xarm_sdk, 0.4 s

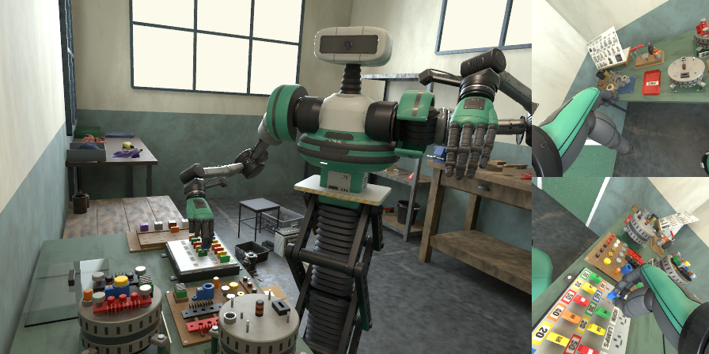R 323 -308 96, 5 6 -100, 58 81 8, 2, tips 15 39 124, 24 55 126, 7 56 125, -10 42 56, -22 42 51. L 379 330 439, 0 0 -100, -100 0 0, 96, tips 15 12 123, 21 -106 124, 4 -106 125, -13 -107 122, -28 -104 102. Base. Camera 1162 345 554, -86 -46 -22, -49 87 6
right.set_servo_cartesian([323.0, -308.1, 95.7, 175.7, 0.5, 144.2])
right.set_gripper_position(16)
right.move_thumb(15.3, 38.5, 123.6)
right.move_index(23.9, 55.1, 125.6)
right.move_middle(6.8, 55.7, 124.8)
right.move_ring(-9.9, 42.1, 56.1)
right.move_little(-21.9, 41.9, 50.6)
left.set_servo_cartesian([379.4, 330.2, 439.3, -179.9, 0.0, -89.9])
left.set_gripper_position(850)
left.move_thumb(15.1, 12.0, 123.1)
left.move_index(21.1, -105.7, 124.2)
left.move_middle(4.0, -106.2, 125.3)
left.move_ring(-12.5, -106.9, 121.5)
left.move_little(-28.1, -104.4, 102.2)
base.move(0.0, 0.0, 0.0)

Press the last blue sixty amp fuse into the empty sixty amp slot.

right.set_servo_cartesian([325.3, -304.5, 77.3, 175.4, 0.6, 144.2])
right.set_gripper_position(0)
right.move_thumb(23.3, 85.5, 90.7)
right.move_index(17.6, 28.6, 110.8)
right.move_middle(3.8, 31.7, 108.8)
right.move_ring(-10.0, 42.2, 55.9)
right.move_little(-21.4, 41.5, 50.6)
left.set_servo_cartesian([379.2, 330.0, 439.4, -179.9, 0.0, -89.9])
base.move(0.1, -0.1, 0.0)
